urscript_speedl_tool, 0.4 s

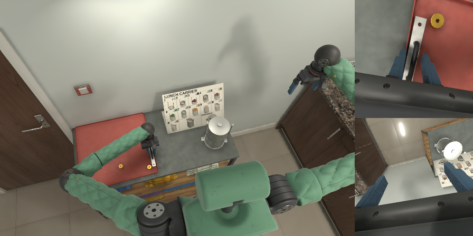R 593 917 699, 0 100 0, -97 0 -23, 110. L -121 1566 651, 9 94 -33, -97 0 -25, 30. Base. Camera 1611, 3 86 51, 100 -3 0

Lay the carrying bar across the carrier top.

speedl(in_tool([0.001, 0.000, 0.000, 0.00, 0.00, 0.00]), a=5) # right
rq_move(0) # right
speedl(in_tool([0.001, 0.001, 0.002, -0.01, 0.01, 0.02]), a=5) # left
rq_move(255) # left
set_base([0.000, 0.000, 0.000])
